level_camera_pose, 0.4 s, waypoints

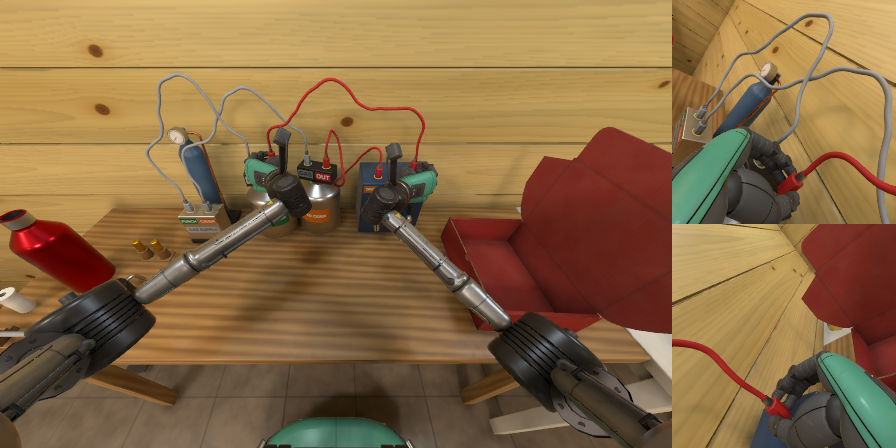R 206 302 530, 9 18 98, 100 -1 -9, 12, tips 16 33 124, 24 61 125, 5 60 124, -10 43 56, -22 42 51. L -168 280 540, 8 21 97, 100 0 -8, 13, tips 15 -33 124, 25 -61 126, 7 -61 125, -10 -43 56, -22 -42 50. Base. Head 0 38. Camera 525, 0 69 72, 100 0 0
R552575383509518598600499491012t500500500i500500500m500500500r500500500l500500500 L458570385508521597600500492013t500500500i500500500m500500500r500500500l500500500 B500500500 E500500

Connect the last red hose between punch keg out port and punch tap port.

R552579383509519598600499491000t503531486i497484494m500484492r500499500l501500500 L458574385508522597600500492000t504470486i496516493m499515492r500501500
